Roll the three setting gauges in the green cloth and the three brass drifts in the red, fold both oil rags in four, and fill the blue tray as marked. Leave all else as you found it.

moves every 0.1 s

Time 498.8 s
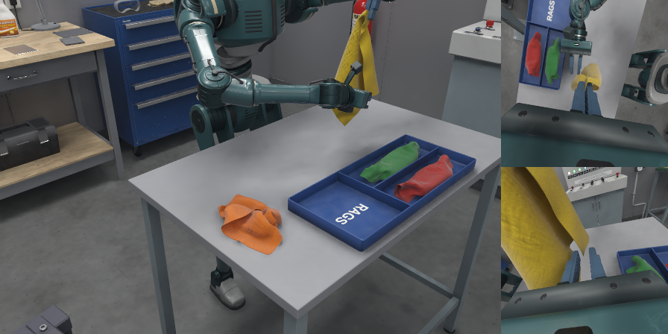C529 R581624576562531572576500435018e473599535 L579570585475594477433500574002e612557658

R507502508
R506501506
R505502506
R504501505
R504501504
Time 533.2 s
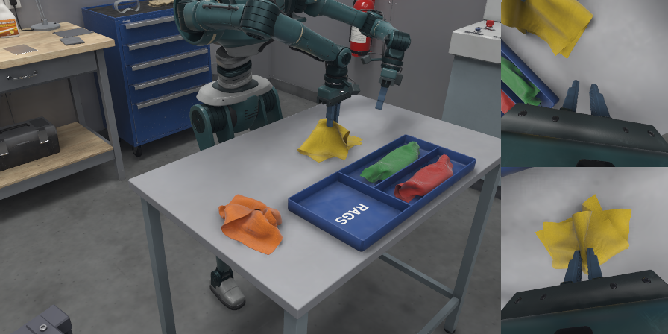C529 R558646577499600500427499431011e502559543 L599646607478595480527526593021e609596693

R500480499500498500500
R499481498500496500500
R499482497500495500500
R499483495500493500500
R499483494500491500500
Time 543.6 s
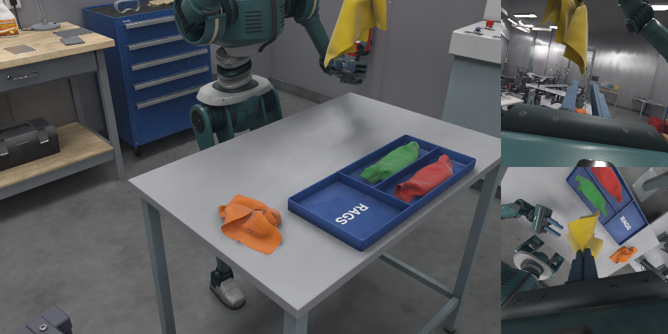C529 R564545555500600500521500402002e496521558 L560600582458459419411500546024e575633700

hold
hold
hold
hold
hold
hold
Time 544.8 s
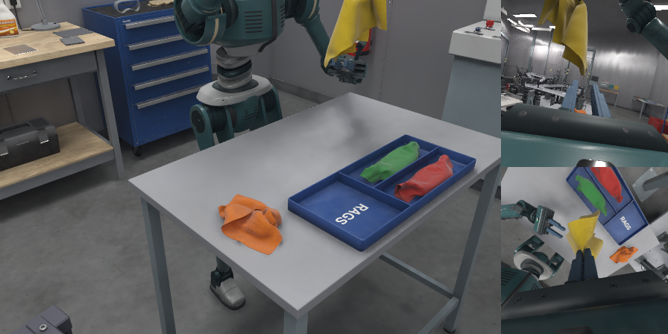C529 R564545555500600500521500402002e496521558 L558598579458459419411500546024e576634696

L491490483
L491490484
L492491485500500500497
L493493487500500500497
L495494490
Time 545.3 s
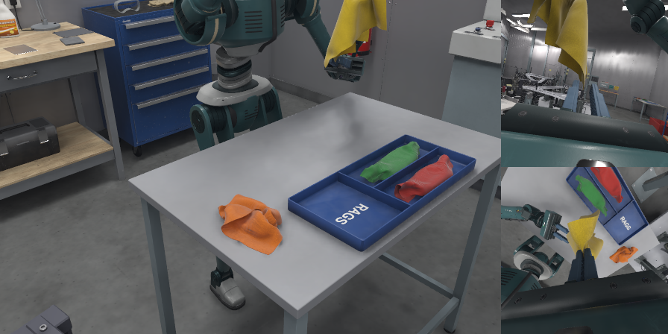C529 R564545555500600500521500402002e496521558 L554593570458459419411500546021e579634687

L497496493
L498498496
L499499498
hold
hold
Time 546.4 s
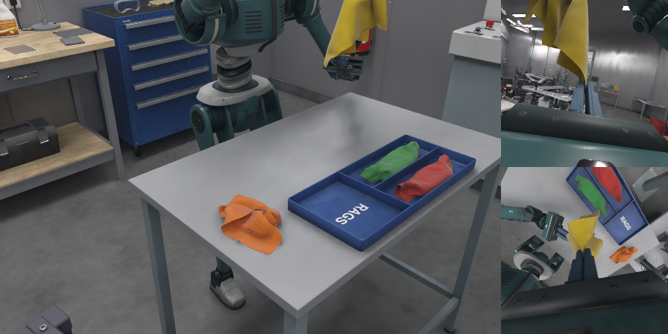C529 R564545555500600500521500402002e496521558 L553592568458459419411500546006e579634685

L500500500500500500497
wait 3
L500500500500500500497
hold
hold
R499501499500499500500 L501499500501501499500
R497503498501498499500 L502498501503501498500
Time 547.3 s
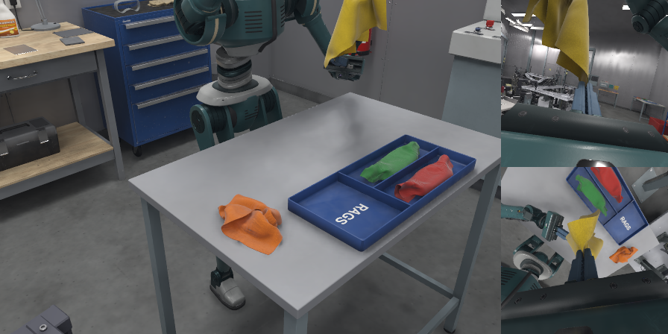C529 R563546554500600500522500402002e495521557 L553592568457460419412500547002e580633685

R493505496502497498500 L503495502506502496500
R490507495502497497500 L504493502509502494500
R488508494502496496500 L505491502511503492500
R487509493503495496500 L506491503512503492500
R486510492503495496500 L507491504513503491500
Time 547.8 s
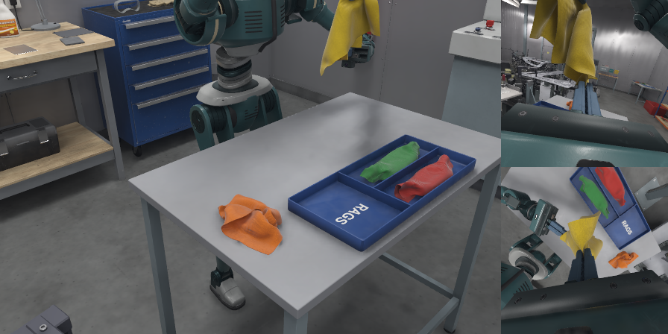C529 R558550551506600504529502404002e487523549 L556588570450481416414501551002e599615687

R486510492503495496500 L507491505513503491500
R486510492503494496500 L508490505513504491500
R486510492503494496500 L508490505513504491500
R486510492503495496500 L508490504513504491500
R486510493503495497500 L507490505513503491500e510442499
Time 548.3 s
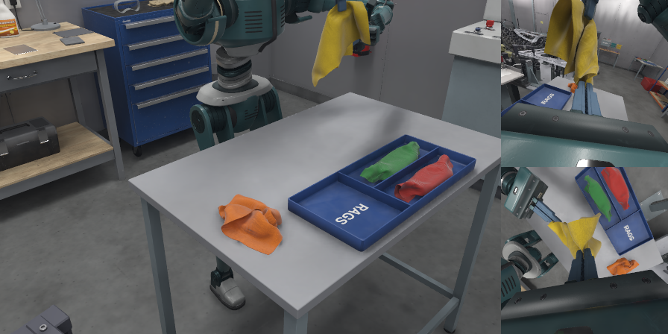C529 R551555547513599510538504408002e476527540 L560584572444509418417501556002e614583689

R486509493503495496500 L508490505512503491500e506449501
R486509493503495496500 L508490506512503491500
R487509493503495496500 L508491505512503492500
R489508494503496497500 L507492504511503493500
R492505496502497498500 L504494503507502495500
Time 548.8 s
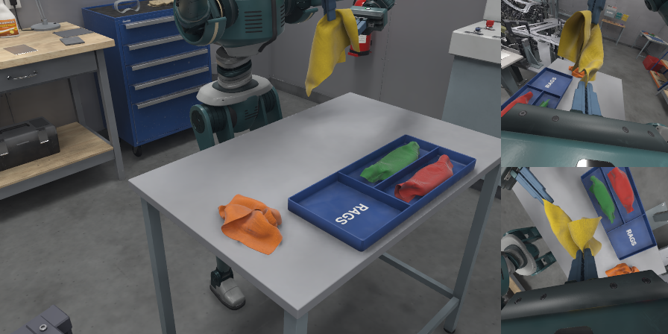C529 R544560543518597516546506411002e466533535 L564580575443533425420500561002e615562689

R496503497 L502496502504501497500
R499501499500499500500
R500501499
hold
R500500500
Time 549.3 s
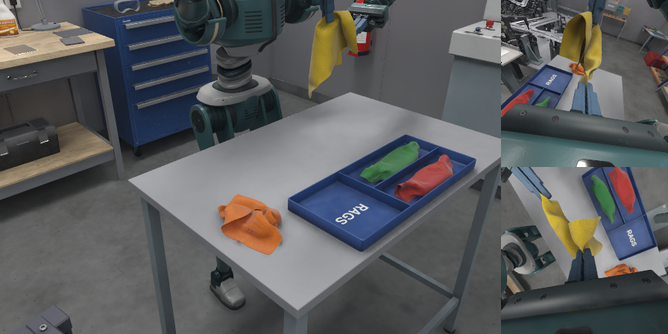C529 R544560543518597517547507412002e465534534 L564579575443536426421500561002e615560688

hold
L500500500
hold
hold
hold
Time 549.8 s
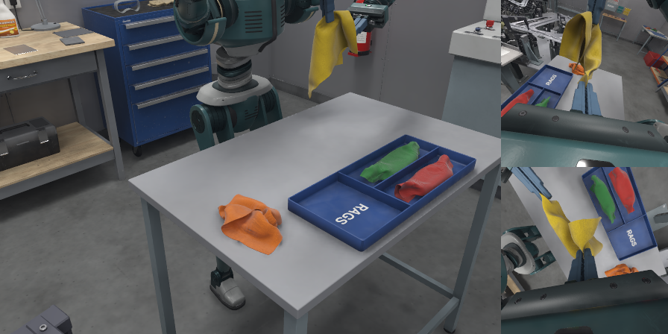C529 R544560543518597517547507412002e465534534 L564579575443536426421500561002e615560688

R500500500500500500528
hold
hold
hold
hold
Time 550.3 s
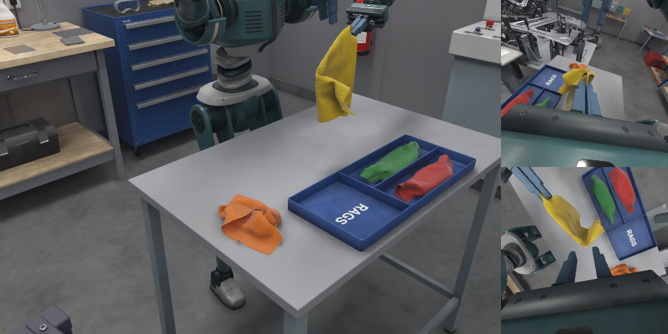C529 R544560543518597517547507412030e465534534 L564579575443536426421500561002e615560688

hold
hold
hold
hold
hold
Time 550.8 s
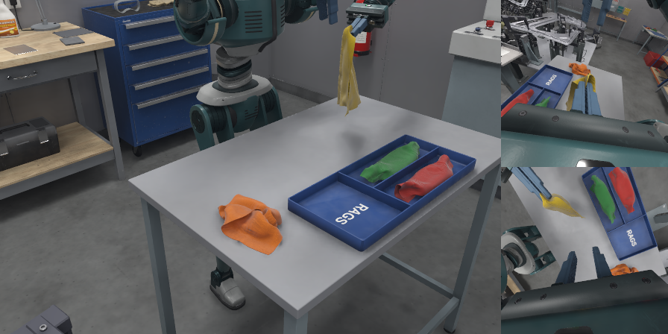C529 R544560543518597517547507412030e465534534 L564579575443536426421500561002e615560688

hold
hold
hold
hold
hold
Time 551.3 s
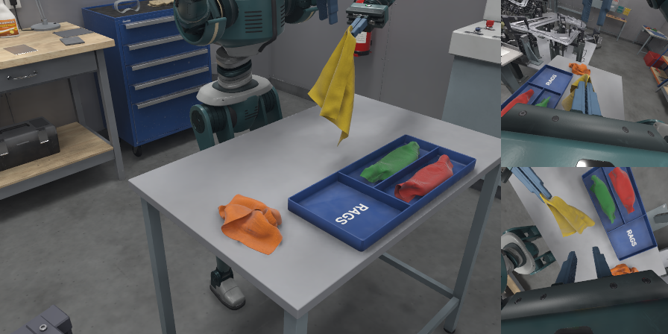C529 R544560543518597517547507412030e465534534 L564579575443536426421500561002e615560688

hold
R499502500500500499500 L500500500502501499500
R498505500501499497500 L501499501503501497500
R496509499503499495500 L502499501505501495500
R493513498504498494500e481510494 L503499502507501493500
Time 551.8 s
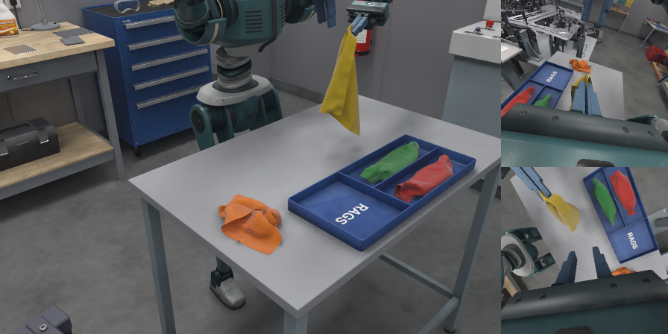C529 R543563543522595519548506413030e462536533 L565579576444543429421500562002e615557688

R492517498505498492500 L504498503510502491500
R492519498505497491497 L505497504511502489500
R491519499505497491500 L506498504512502488500
R491519498505497491500 L506498504512502489500
R491519498506498491500 L506497504511502489500
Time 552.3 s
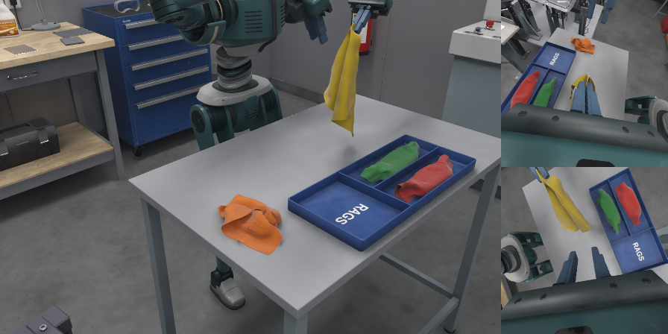C529 R538573542536589529554506416027e449545529 L568578578452566442424502565002e613547683

R491519498506498491500 L506497504511502489500e492477488
R491519499506497491500 L506497504511502489500
R491519499505497490500 L506497504512502489500
R491519498505497490500 L506497504512502489500
R491519498506497491500 L506497504511502489500
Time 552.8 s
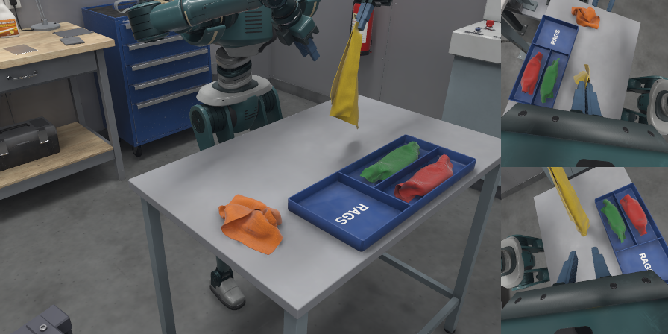C529 R533583541548578540559505419027e437557528 L571576580465584460427502568002e609536676

R491519498506497491500 L506496505511502489500
R491519498505498491500 L507496505511502489500
R491519498505498491500 L507496505512502489500
R491519498506497491497 L507496505512502489500
R491519498506497491500 L507496504511502489500
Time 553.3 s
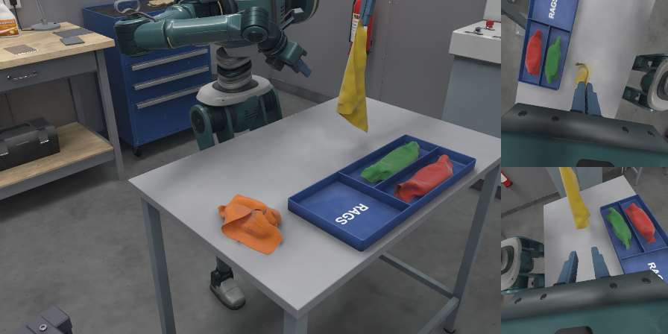C529 R529593540557565550563503423024e427565530 L575574583481596480430501571002e603528667

R491518497505498491500 L507496504511502489500
R491517498505498491500e485507506 L506496505511502489500
R491516498504498492500 L505496504510502490500
R493513498504498493500 L505496503508502492500
R495510499503498495500 L505498503506501494500
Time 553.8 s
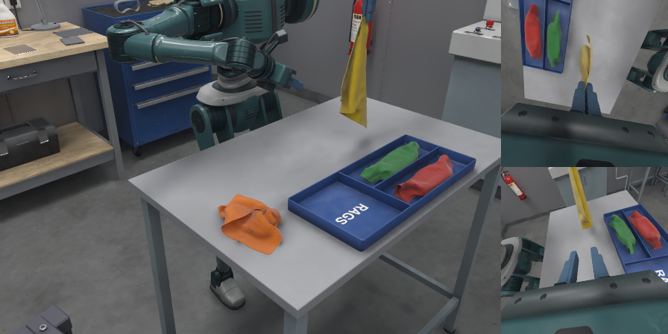C529 R524601539564552557567500425024e420570533 L578572585497600497432500574002e597522660

R497507499502499497500 L503498502504500496500
R498504500501499498500 L502499501502500498500
R499502500 L501499501501501499500
hold
hold
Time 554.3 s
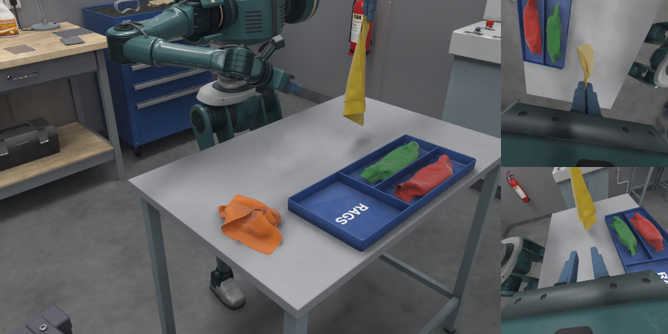C529 R524603539564550559568499426024e419571534 L579571585500600501433500574002e596521658

hold
hold
hold
hold
hold
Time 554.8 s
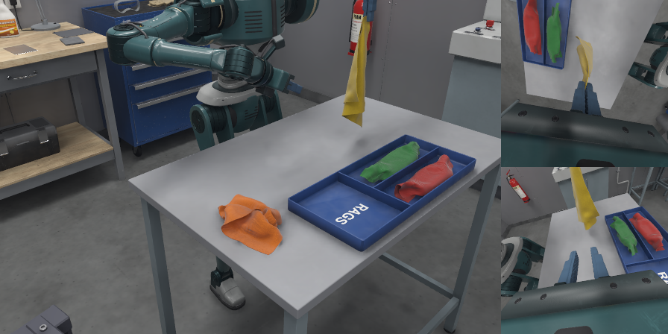C529 R524603539564550559568499426024e420571534 L579571585500600500433500574002e596521658

hold
hold
hold
hold
hold
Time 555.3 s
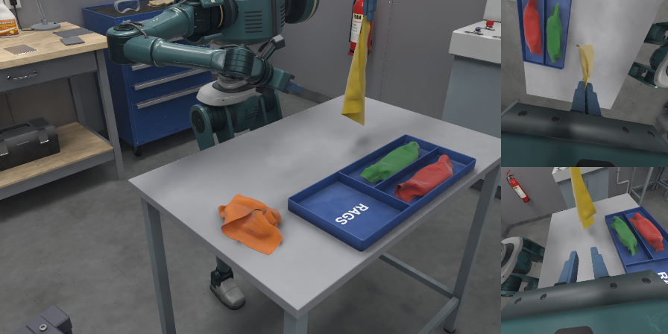C529 R524603539564550559568499426024e420571534 L579571585500600500433500574002e596521658

hold
hold
hold
hold
hold
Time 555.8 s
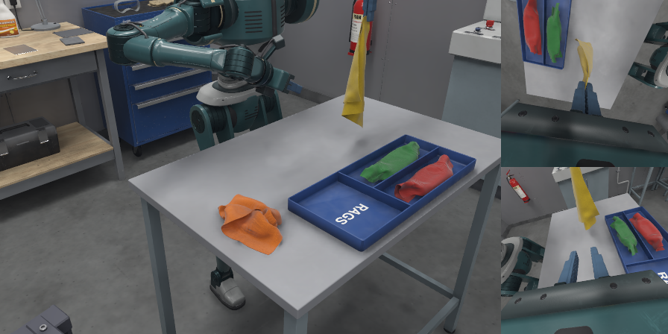C529 R524603539564550559568500426024e420571534 L579571585500600500433500574002e596521658

hold
hold
hold
hold
hold
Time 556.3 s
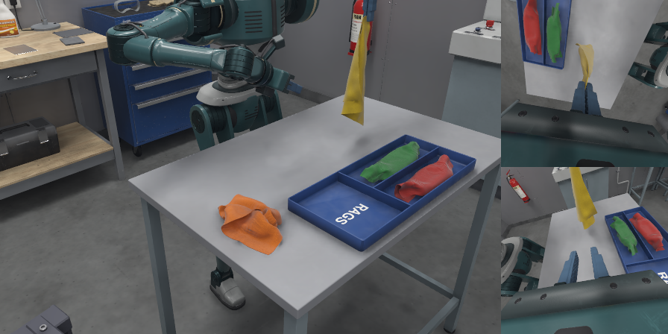C529 R524603539564550559568500426024e420571534 L579571585500600500433500574002e596521658

hold
hold
hold
hold
hold
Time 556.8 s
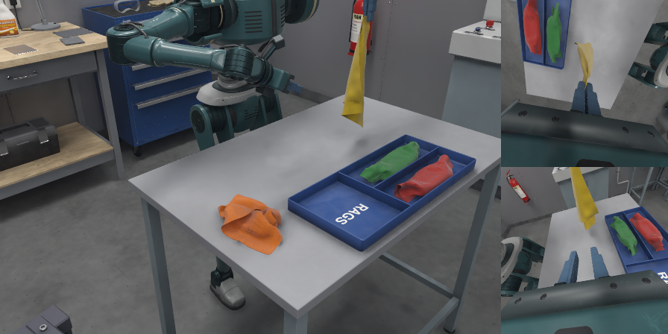C529 R524603539564550559568500426024e420571534 L579571585500600500433500574002e596521658

hold
hold
hold
hold
hold
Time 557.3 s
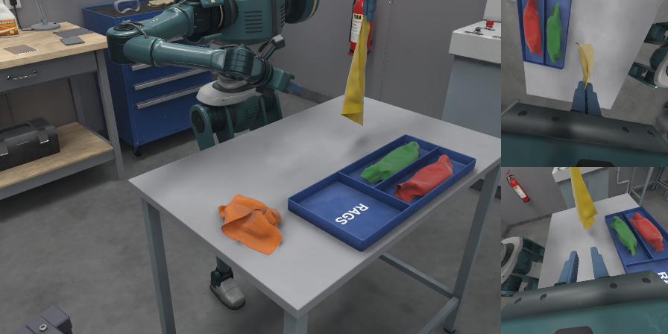C529 R524603539564550559568500426024e420571534 L579571585500600500433500574002e596521658

hold
hold
hold
hold
hold
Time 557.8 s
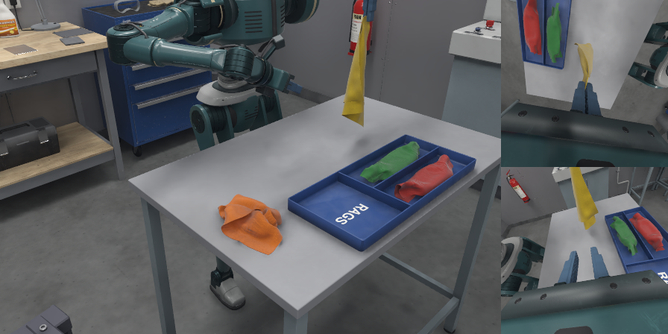C529 R524603539564550559568500426024e420571534 L579571585500600500433500574002e596521658

hold
hold
hold
hold
hold
hold
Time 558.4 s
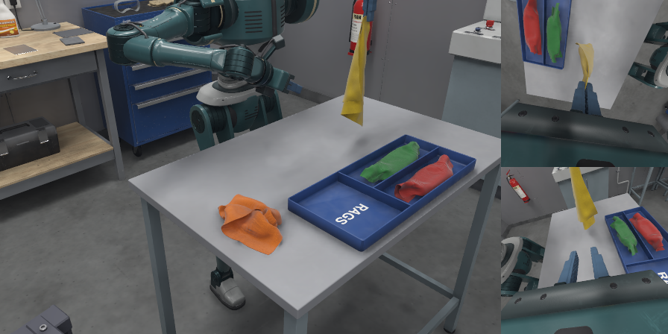C529 R524603539564550559568500426024e420571534 L579571585500600500433500574002e596521658

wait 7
R501501501 L500500500500501500500
R503501502501500499500 L500500499500503500500e498498500
R505502505501499499500 L500500499500507500500
R508503507502498499500 L501500499500510500500
R510504509502498499500 L501500499500512500500
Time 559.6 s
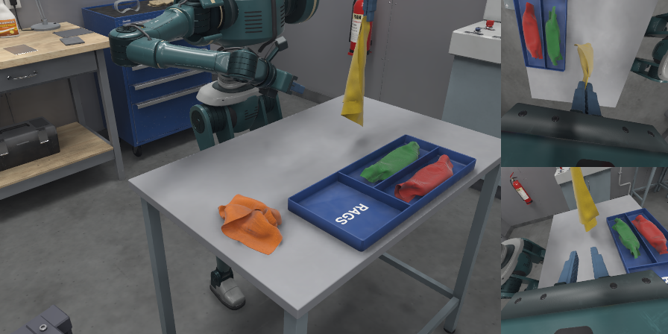C529 R526604541564548561569500428024e421572533 L579571585500600500441500581002e596521658

R512505510502498498500 L501500499500514500500
R511505511502498498500 L501500499500515500500
R512505511503498498500 L501501499500515500500
R512505510503497498500 L502500499500515500500
R512506510502497498500 L501500499500515500500
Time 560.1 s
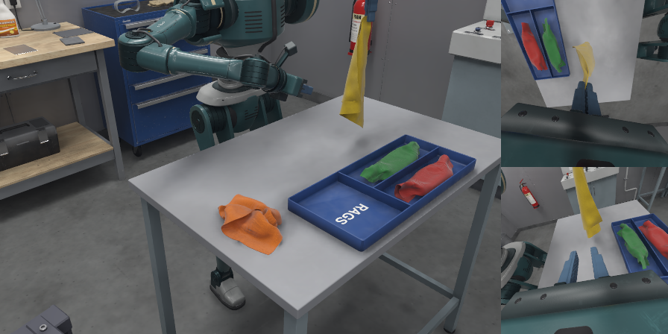C529 R532607546562543566572501431024e426575531 L580571584500600500465500594002e597524657

R511505510502498498500 L501500499500515500500
R512505510502498498500 L501500499500515499500
R512505510502498498500 L501500498500515499500e500500499
R512505510502498498500 L501500498500515500500
R512505511503498498500 L501500499500515500500
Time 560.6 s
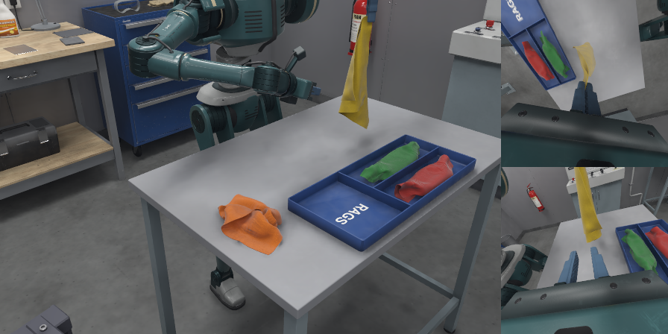C529 R539609552561538569575501434024e432578529 L580571584500600500491500600002e598525656

R512505511503497498500 L501500499500515500500
R512505510502497498500 L501501499500515500500
R511505510502498498500 L501500499500514500500
R511505510502498498500e511504498 L501500499500514500500
R511505511502498498500e513504498 L501500499500515500500
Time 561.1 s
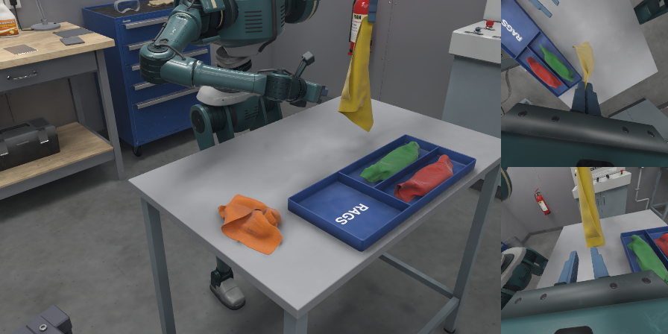C529 R544612557559533574578501437024e439581528 L581571583500600500518500598002e599527655

R512505510502498498500e514505498 L501500498500515500500
R512505510503498498497 L501500498500515500500
R512505510503497498497 L501500499500515499500
R512505511502497498500 L501500499500515499500
R512505511502498498500 L501500499500515500500
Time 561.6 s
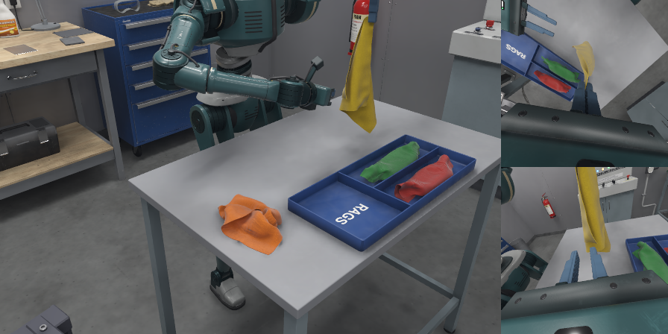C529 R551615563556527578581501441021e446585528 L581571582501600500544500590002e600529654

R511505510502498498500 L501500499500515500500
R511505510503498498500 L501500499500515500500e500500499
R511504510503498498500 L501500499500514500500
R511504509502498498500 L501500499500513500500
R510505508501498498500 L501500499500513500500
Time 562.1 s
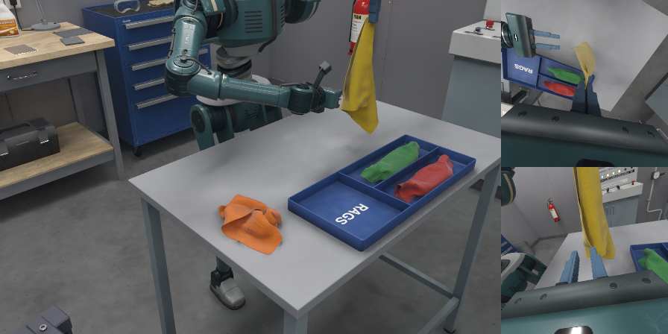C529 R556617568554522581583501444021e453590529 L582572582500600500565500576002e600530653

R509504507501498498500 L501500499500511500500
R506503506501499499500 L501500499500508500500
R504501504501499500500 L500500499500505500500
R502501502 L500500500500504500500
R501501501
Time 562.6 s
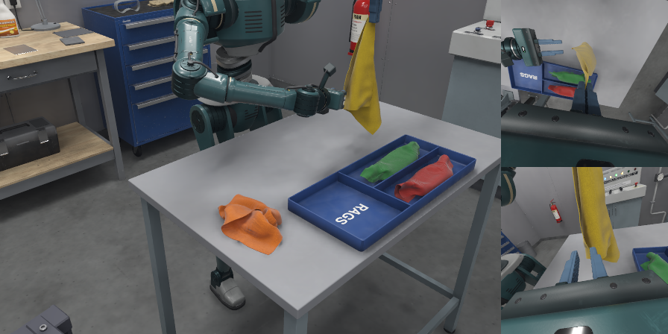C529 R559618570553520582584500446021e457592529 L582572582500600500574500568002e600531653

hold
hold
hold
hold
hold
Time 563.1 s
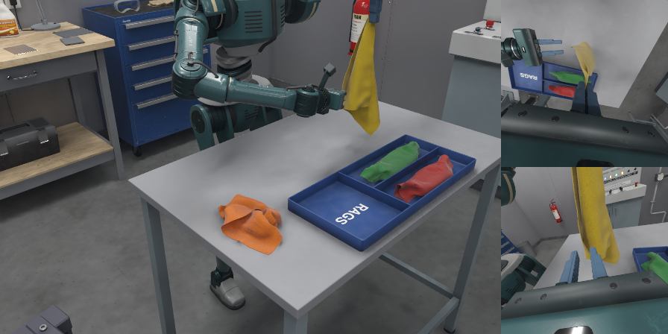C529 R559618571553520582584500446021e457592529 L582572582500600500574500568002e600531653

hold
hold
hold
hold
hold
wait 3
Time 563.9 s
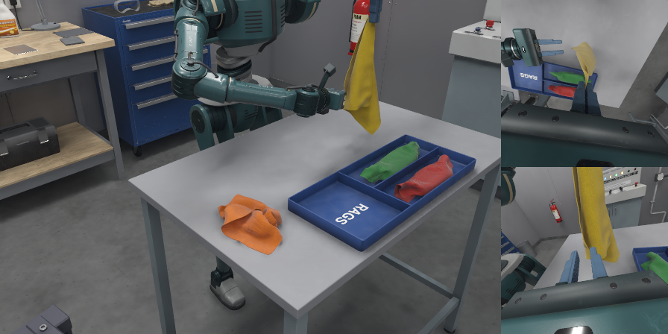C529 R559618570553520582584500446021e457592529 L582572582500600500574500568002e601531653

hold
hold
hold
hold
R502501501
R503502502500500499497
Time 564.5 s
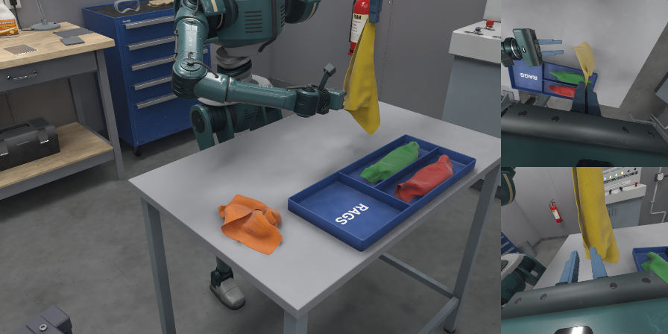C529 R559618571553520582584500446021e457592529 L582572582500600500574500568002e601531653

R506504504
R508505507
R510506509
R511506511
R510505512
